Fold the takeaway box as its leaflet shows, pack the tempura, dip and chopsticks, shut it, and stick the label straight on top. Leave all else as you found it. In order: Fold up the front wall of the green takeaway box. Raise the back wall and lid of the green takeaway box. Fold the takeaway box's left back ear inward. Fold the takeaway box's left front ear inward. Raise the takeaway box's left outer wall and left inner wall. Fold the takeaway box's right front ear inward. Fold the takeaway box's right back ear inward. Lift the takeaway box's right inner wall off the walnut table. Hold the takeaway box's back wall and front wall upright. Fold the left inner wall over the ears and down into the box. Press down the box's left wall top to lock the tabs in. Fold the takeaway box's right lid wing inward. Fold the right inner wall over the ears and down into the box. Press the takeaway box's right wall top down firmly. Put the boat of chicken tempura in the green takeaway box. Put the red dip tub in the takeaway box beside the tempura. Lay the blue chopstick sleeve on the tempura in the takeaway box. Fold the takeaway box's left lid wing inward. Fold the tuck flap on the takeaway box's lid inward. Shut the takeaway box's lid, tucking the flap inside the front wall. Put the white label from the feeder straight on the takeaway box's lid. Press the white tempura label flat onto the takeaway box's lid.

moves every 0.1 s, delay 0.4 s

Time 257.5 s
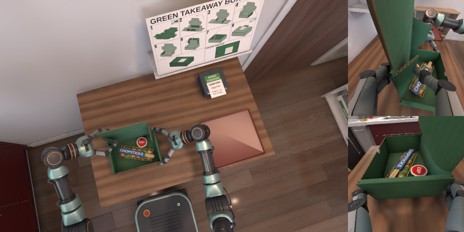C577 R478776276417552478475500597126t500417641i512584640m488582642e543747211 L431747281577553535541500409031t500526645i512478646m488477646e407740188

L496488500515505501500t500498500
Rt500513505i500489505m500485505 L496488501515504500500t500496500
L496489501515504500500t500495500
L496489501515505501500t500495499
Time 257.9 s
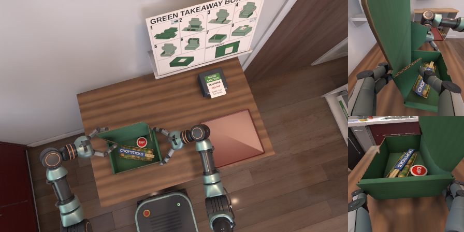C577 R478776276417552478474500597126t500417641i512584640m488582642e543747211 L430744281579549537537511408045t500535646i512474647m488474647e406740187

L496489501514505501500t500495499
L496488501515505500500t500495499
L496489501515504501500t500498500i500497500m500497500
L498491499515502503500
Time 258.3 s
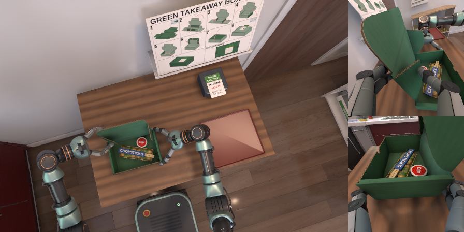C577 R478776276417552478475500597126t500417640i512584640m488581641e543747211 L428740282581541542531531410042t500532646i512473647m488473646e403741185

L500494498515500505500m500498500
L501495497515499505500i500499500
L502495497516500505500i500501500
L502496497515500505500
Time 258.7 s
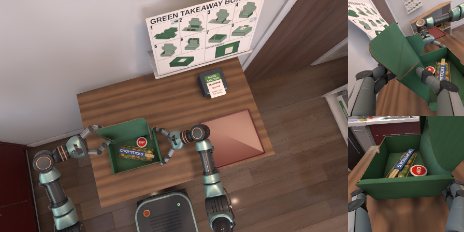C577 R478776276417552478475500597126t500417640i512584640m488581641e543747211 L427735283583533545524551418041t500530645i512472647m488472647e400740185

L501497496515500504500
L501497495515500504500t500497499
L501497495514500504500t500498499
L501497496513500503500i500499500
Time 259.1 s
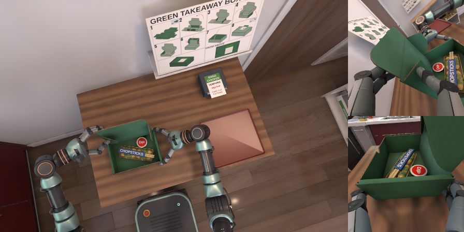C577 R478776276417552478475500597126t500417640i512584640m488581641e543747211 L427733283581528552520570432043t500531646i512470647m488471647e401743180

L501497497512500503500
L501498497511501503500
L501498496511501503500t500498500i500501500
Ri500490505m500485506 L500498496513501503500t500495499i500504499m500503499
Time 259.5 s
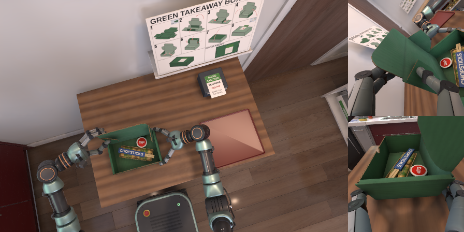C577 R478776276417552478475500597126t500417640i512584640m488581641e543747211 L427732281579521557515584448043t500531645i512471647m488471647e401745175

L501498496515501504500t500490498i500507499m500507499
L501498496515502504500t500486497i500510498m500509498
L501498496515502504500t500485496i500511497m500509498
L500500496516502504500t500483495i500512497m500507498
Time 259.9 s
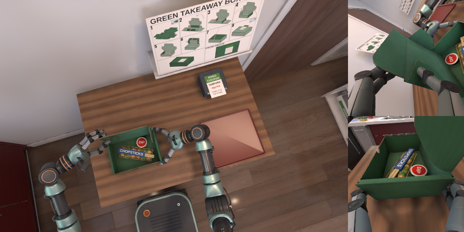C577 R478776276417552478475500597126t500417640i512584640m488581641e543747211 L428732280579515559511592462045t500532646i512471647m488471647e402747172

Rt500516506i500487506 L501501495517503504500t500489497i500508498m500503499
Rt500493498i500502500m500506499 L501501495518504505500t500492499i500507499m500502501
Rt500490497m500508498 L501500497515503504500t500497501i500505500m500498502
Ri500506498m500509498 L501499499508501502500t500500501i500504500m500496502
